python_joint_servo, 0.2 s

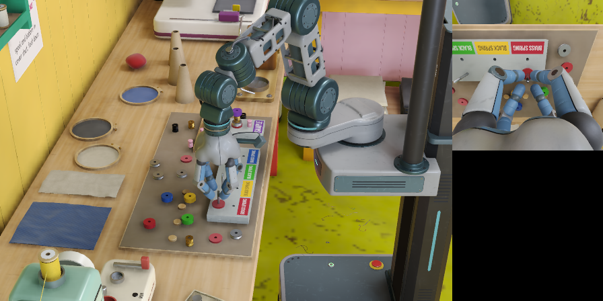R joints -30 -20 11 106 -1 64 12, 431 359 79, 0 0 -100, 78 63 0, 23, tips 0 -21 158, 20 0 158, 0 22 158, -20 0 158. Torso joints 531. Base. Camera 366 1797 1096, 3 -84 -54, -100 -2 -1
arm.servo_j([-0.530, -0.344, 0.184, 1.841, -0.009, 1.115, 0.202])
arm.gripper.move(0.023)
arm.move_thumb(0.000, -0.021, 0.158)
arm.move_index(0.020, 0.000, 0.158)
arm.move_middle(0.000, 0.022, 0.158)
arm.move_ring(-0.020, 0.000, 0.158)
torso.move(0.531)
base.move(0.000, 0.000, 0.000)

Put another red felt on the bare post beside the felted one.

arm.servo_j([-0.560, -0.329, 0.200, 1.713, -0.010, 1.229, 0.218])
arm.gripper.move(0.029)
arm.move_thumb(0.000, -0.023, 0.158)
arm.move_index(0.024, 0.000, 0.158)
arm.move_middle(0.000, 0.023, 0.158)
arm.move_ring(-0.023, 0.000, 0.158)
